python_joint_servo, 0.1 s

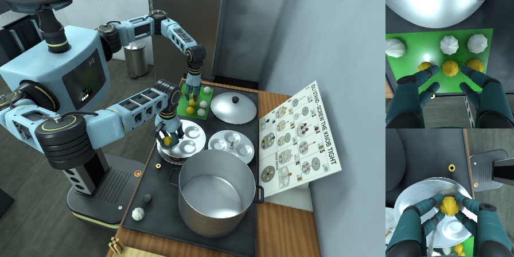R joints 110 25 -107 102 -74 79 82, 436 -50 913, -1 -1 -100, -99 17 0, 18, tips 19 -18 130, 19 16 130, -19 18 130, -19 -17 130. L joints 90 68 -93 112 -92 86 -46, 440 291 864, 0 0 -100, 0 -100 0, 38, tips 19 27 131, 19 -27 131, -19 -28 131, -19 27 131. Torso joints 619. Base. Camera 631 -538 1556, -14 66 -74, 96 27 5
right.servo_j([1.916, 0.432, -1.866, 1.772, -1.288, 1.383, 1.438])
right.gripper.move(0.018)
right.move_thumb(0.019, -0.018, 0.130)
right.move_index(0.019, 0.016, 0.130)
right.move_middle(-0.019, 0.018, 0.130)
right.move_ring(-0.019, -0.017, 0.130)
left.servo_j([1.566, 1.191, -1.630, 1.956, -1.601, 1.508, -0.800])
left.gripper.move(0.038)
left.move_thumb(0.019, 0.027, 0.131)
left.move_index(0.019, -0.027, 0.131)
left.move_middle(-0.019, -0.028, 0.131)
left.move_ring(-0.019, 0.027, 0.131)
torso.move(0.619)
base.move(0.000, 0.000, 0.000)

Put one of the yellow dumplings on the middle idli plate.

right.servo_j([1.911, 0.436, -1.871, 1.778, -1.297, 1.372, 1.441])
right.gripper.move(0.004)
right.move_thumb(0.019, -0.016, 0.130)
right.move_index(0.019, 0.013, 0.129)
right.move_middle(-0.019, 0.014, 0.129)
right.move_ring(-0.019, -0.013, 0.129)
left.servo_j([1.565, 1.189, -1.630, 1.952, -1.600, 1.508, -0.803])
left.move_ring(-0.019, 0.028, 0.131)
